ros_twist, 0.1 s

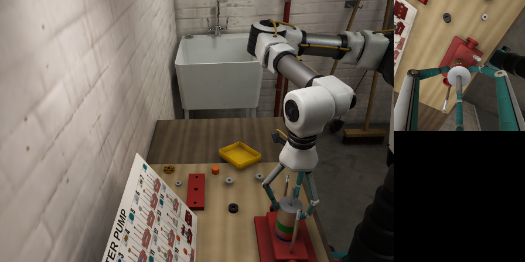R 381 164 172, 0 0 -100, -100 -2 0, 54, tips 0 -34 199, 28 16 200, -29 17 200. Camera 560 731 788, 7 -83 -56, -100 -5 -5

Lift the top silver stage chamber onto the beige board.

twist: {linear: {x: -0.002, y: 0.008, z: 0.008}, angular: {x: 0.00, y: 0.00, z: 0.00}}
gripper: {position: 0.037}
thumb: {thumb_x: 0.000, thumb_y: 0.000, thumb_z: 0.000}
index: {index_x: 0.000, index_y: 0.000, index_z: 0.000}
middle: {middle_x: 0.003, middle_y: -0.010, middle_z: -0.002}
